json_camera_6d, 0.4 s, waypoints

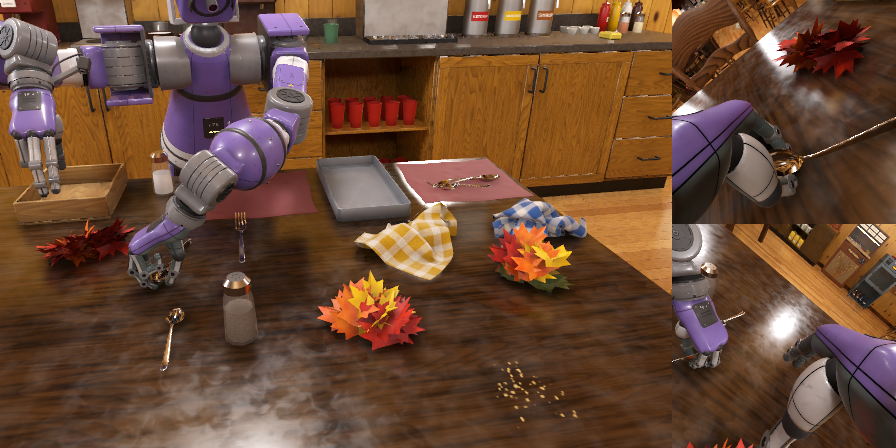R -467 -82 870, 0 90 44, 30 42 -86, 96, tips 15 -12 123, 23 106 124, 6 106 125, -10 40 66. L -308 100 924, 0 90 44, 100 -4 8, 7, tips 15 -35 122, 23 -54 124, 6 -58 123, -10 -41 58. Base. Camera 1258, 0 -90 -44
{"right": {"position": [-0.467, -0.082, 0.870], "rotation": [0.954, -0.133, 0.270, 0.301, 0.417, -0.858], "gripper": 0.096, "thumb": [0.015, -0.012, 0.123], "index": [0.023, 0.106, 0.124], "middle": [0.006, 0.106, 0.125], "ring": [-0.010, 0.040, 0.066]}, "left": {"position": [-0.308, 0.100, 0.924], "rotation": [-0.091, -0.439, 0.894, 0.996, -0.041, 0.081], "gripper": 0.007, "thumb": [0.015, -0.035, 0.122], "index": [0.023, -0.054, 0.124], "middle": [0.006, -0.058, 0.123], "ring": [-0.010, -0.041, 0.058]}, "base": [0.000, 0.000, 0.000]}

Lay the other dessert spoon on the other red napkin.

{"right": {"position": [-0.467, -0.082, 0.870], "rotation": [0.954, -0.132, 0.270, 0.300, 0.417, -0.858], "gripper": 0.096, "thumb": [0.015, -0.012, 0.123], "index": [0.023, 0.106, 0.124], "middle": [0.005, 0.106, 0.125], "ring": [-0.010, 0.040, 0.066]}, "left": {"position": [-0.308, 0.094, 0.921], "rotation": [-0.091, -0.439, 0.894, 0.996, -0.041, 0.081], "gripper": 0.000, "thumb": [0.016, -0.043, 0.121], "index": [0.022, -0.047, 0.123], "middle": [0.006, -0.054, 0.123], "ring": [-0.010, -0.042, 0.056]}, "base": [0.000, 0.000, 0.000]}
